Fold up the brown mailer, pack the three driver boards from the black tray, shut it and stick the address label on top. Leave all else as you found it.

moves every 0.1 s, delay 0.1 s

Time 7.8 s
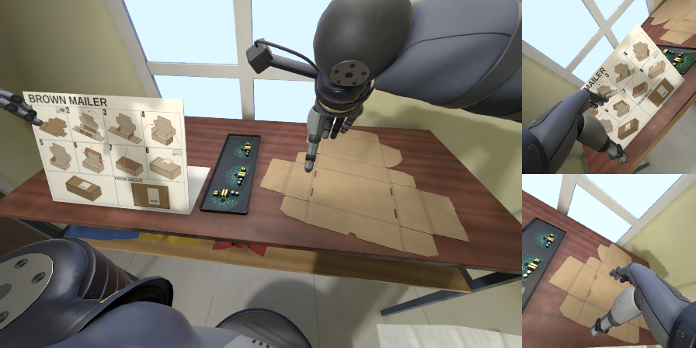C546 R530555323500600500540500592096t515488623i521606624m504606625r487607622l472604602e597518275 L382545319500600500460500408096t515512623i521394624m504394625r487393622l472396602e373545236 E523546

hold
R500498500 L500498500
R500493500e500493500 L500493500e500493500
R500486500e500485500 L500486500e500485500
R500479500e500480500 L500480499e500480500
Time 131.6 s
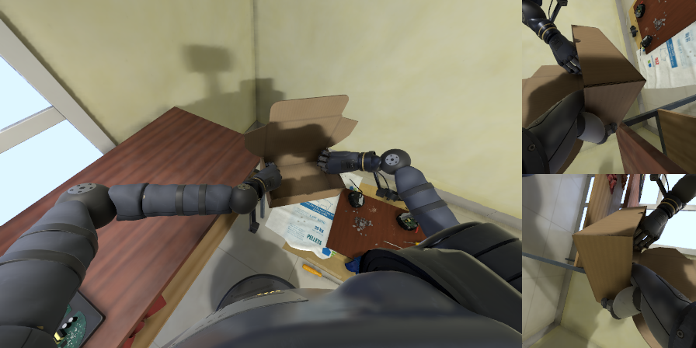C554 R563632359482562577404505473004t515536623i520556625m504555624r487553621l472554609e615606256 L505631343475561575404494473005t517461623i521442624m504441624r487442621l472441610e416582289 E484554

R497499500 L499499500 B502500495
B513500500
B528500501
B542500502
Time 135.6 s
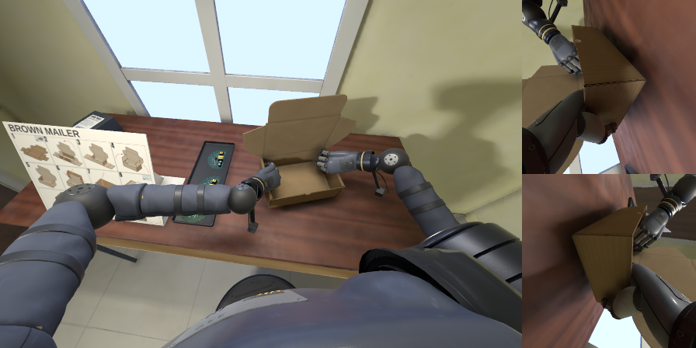C554 R563631359482561577404506473004t515536623i520556625m504555624r488554621l472554609e615606256 L505631343475562575404494473005t517461623i521442624m504441624r488441621l472441610e416582289 E484554

hold
hold
hold
R508501491500506500500t502526488i500486494m500495497 L510501505500506499500t502473487i500511496r501504499
R518503484500512500500t502528487i500485493m500494497 L519502511500513499500t503472485i500512495
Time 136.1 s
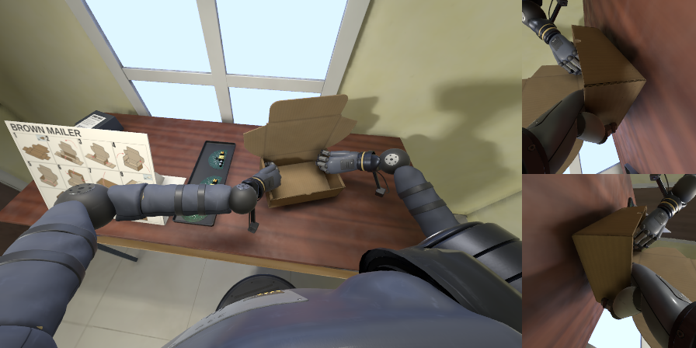C554 R563631359483561577404506474004t515536623i520556625m504555624r488554621l472555609e615606254 L506631343476562575404494474005t517461623i521442624m504441624r488441621l472441610e417582289 E484554

R521503481500515501500 L524502512500515500500t503471485m500504498
R520503481500515501500t503529486 L526502513500515500500r500504498
R519503481500514500500 L526502513500516499500m500503499
R518503482500514500500 L526501513500516498500
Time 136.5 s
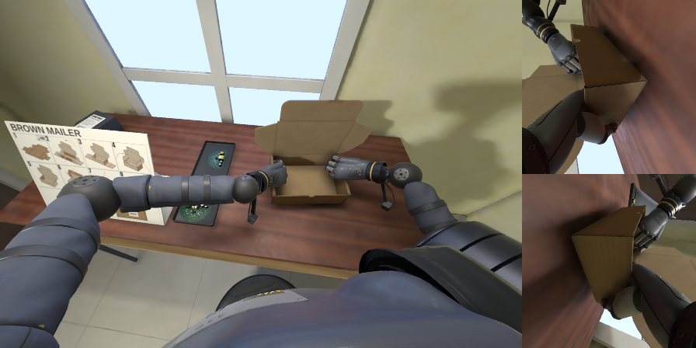C554 R574633351500561579400505496004t515536624i521555624m504554624r488553621l472554609e613607239 L515633349492561578400493495004t517462623i522443624m504442624r488442621l472441610e421577294 E484554

R518503482500515500500 L527501512500516499500i499511496r500503499
R518503482500515500500 L527502512500516499500
R519503482500515501500 L527502512500516499500
R518503484500513501500t501523491i500490496m500497498l499500501 L525502511500515499500t502477490i499509497m500502499r500503499
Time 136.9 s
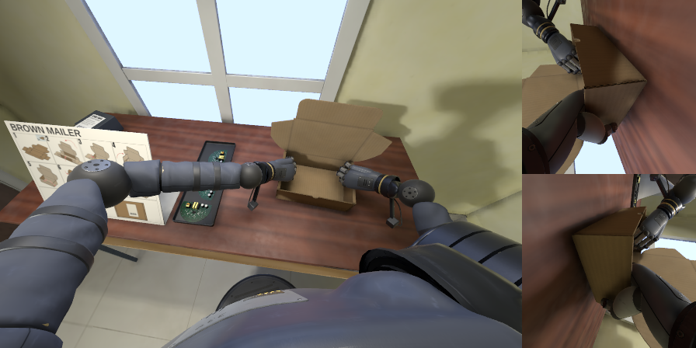C554 R584634344518561577402506518003t515536623i521555624m504554624r488553621l472555609e608607225 L526635355510561578402494518004t517461623i522443625m504441624r488442621l472441610e430569299 E484554

R511505490500508500500t500508498i500496499m500499500l500499500 L515503507500509499500t500492498i500503499m500501500r500501500
R503508496t500499500i500501500m500501500r500501500l500500499 L505506502t500501500i500500499m500499500r500499500l500499500
R500508499t500498500i499502500m500502500r500502500l500502499 L501505501t500502500i500498500m500498500r500498500l500497500
Rt500497500i500503500m500503500r500504500l500504500 L501501501t499503500i500497500m500497500r500496500l500496500e498507498
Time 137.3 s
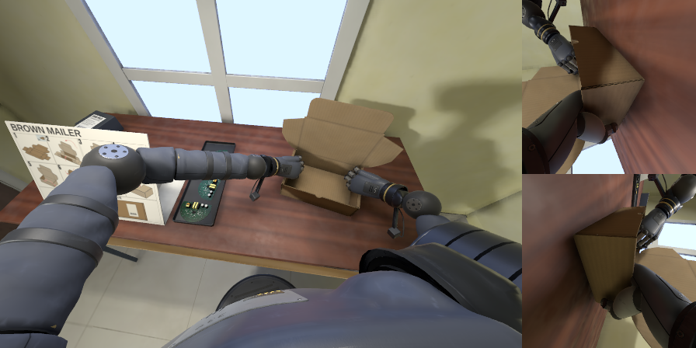C554 R588636340525563574404505529007t516534624i521556625m504555624r488554621l472555608e606608222 L531637358519562576404495528008t518463624i522441624m504440624r488441621l472440610e436566300 E484554

Rt499497500i500504500m500504500r500504500l499505500 Lt499504500i500496500m500496500r500495500l500495500e497508498
R500502500t499489500i500511501m500512501r500513500l499515501 L500500500t498513500i500490500m500491500r500491500l500489500
Rt500491500m500511501r500513500l500512501 L500500500r500492500l501491500
Rt500494500i500508500m500508501r500513500l500510500 L500500500500500500500t499508501m500495501l500494500
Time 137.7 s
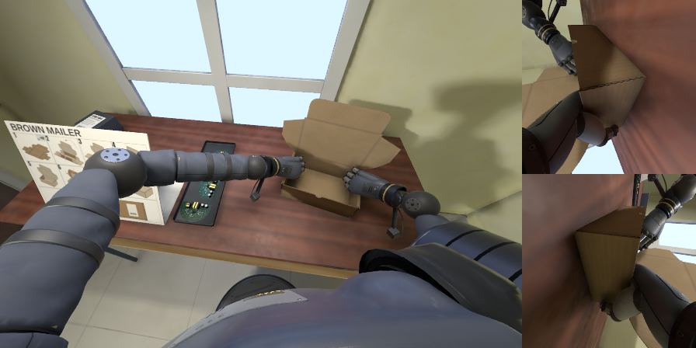C554 R588636340525563574404505528023t515526624i521565625m504564625r488563621l471566609e606608222 L531637358519561577404495528024t516472624i522433625m504433624r488433621l472431610e435568300 E484554

Rt500499500m500504500r500506500l501504500 Li499498501e499503499
Rr500502500
R500502500 Lt500499500
hold
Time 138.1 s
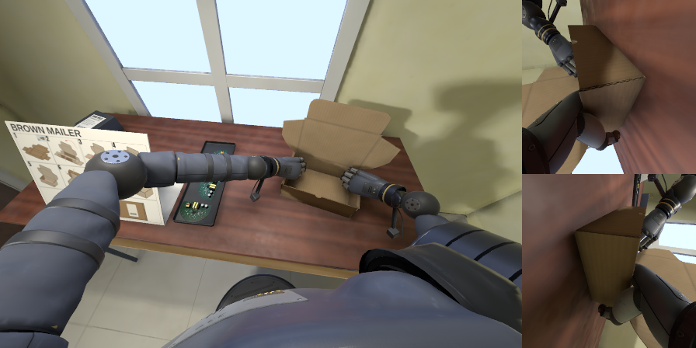C554 R588636341525563574404505528032t515523624i521570625m503570625r488572621l472573609e606608222 L531637358519561577404495528032t515477625i521429626m504430625r488429621l472428610e435569300 E484554

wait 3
L499499499
hold
L500500500
hold
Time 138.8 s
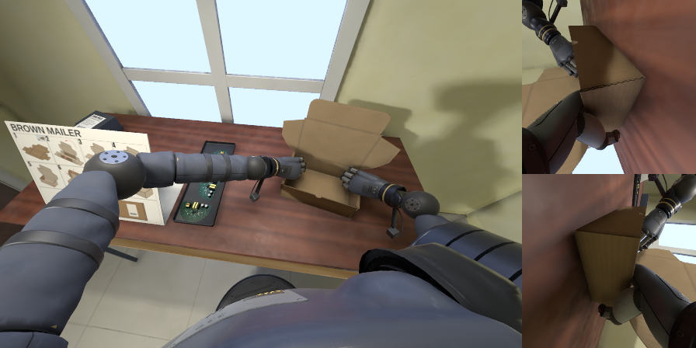C554 R588636341525562574404505528032t515523624i521570625m503570625r488572621l472573609e606608222 L531637357519561577404495528032t515477625i521430626m504430625r488429621l472428610e434569299 E484554

hold
hold
Le497510497
Le494517494
Le494519493
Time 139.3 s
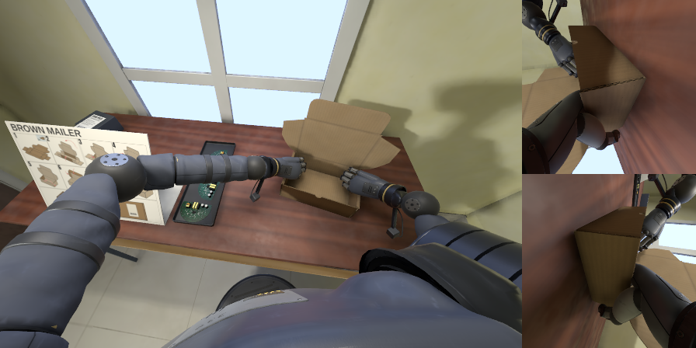C554 R588636341525562574404505528032t515523624i521570625m503570625r488572621l472573609e606608222 L531637357519562576404495528032t515477625i521430626m504430625r488429621l472428610e433573298 E484554

R501502499 L500500500e495520492
L501500500e496523491
Le497527488
Le499529486
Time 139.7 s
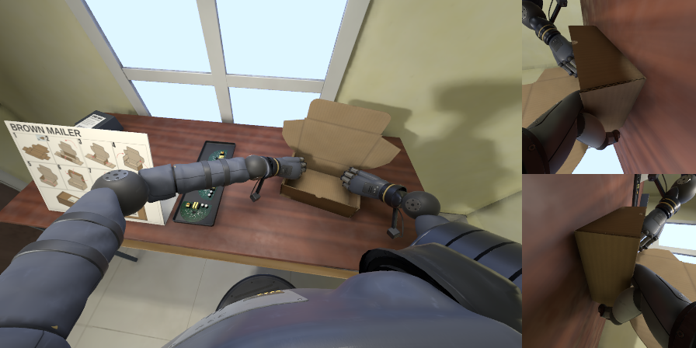C554 R588636340525562574404505528032t515523624i521570625m503570625r488572621l472573609e606608222 L532636357519562576404495529032t515477625i521430626m504430625r488429621l472428610e432582294 E484554

Le501531484
Le504532483
Rr499499500 Le504524486
L500500500
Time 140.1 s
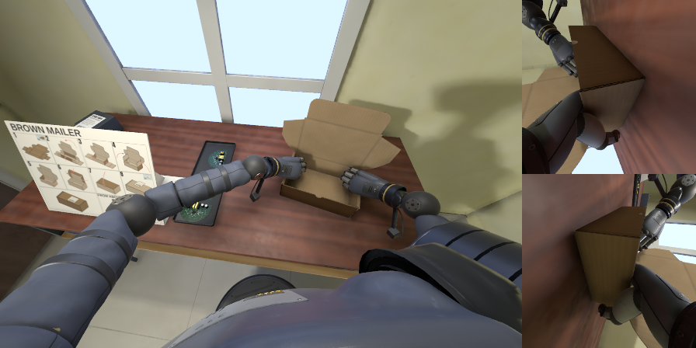C554 R588636340525562574404505528032t515523624i521570625m503570625r488571621l472573609e606608222 L531636357519562576404495529032t515477625i521430626m504430625r488429621l472428610e433595288 E484554

hold
hold
R498491492499500500500e498499493 L501486497497495498500
R495479484497499501500e501494490 L501470495494489496500
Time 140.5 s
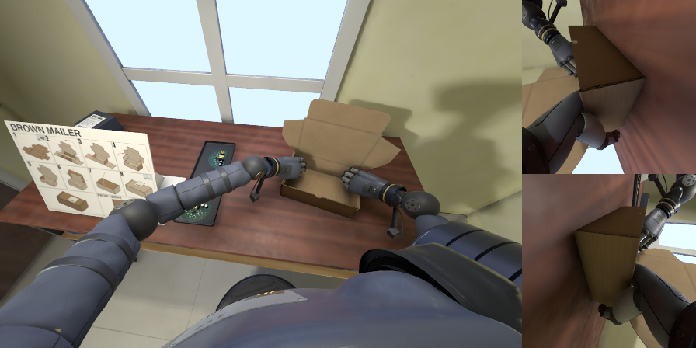C554 R588635339525563573404505528032t515523624i521570625m503570625r487571621l472573609e606608221 L531634357518563576403496526032t515477625i521430626m504430625r488429621l472427610e433596287 E484554

R494466481496499501500 L498461491493485495500
R492460483494499501500 L496461488492484494500
R482463490492498502500 L490466487492484494500
R471469498490498503500t500495500i500505500m501505500r500505500l500505500 L485475485492484494500
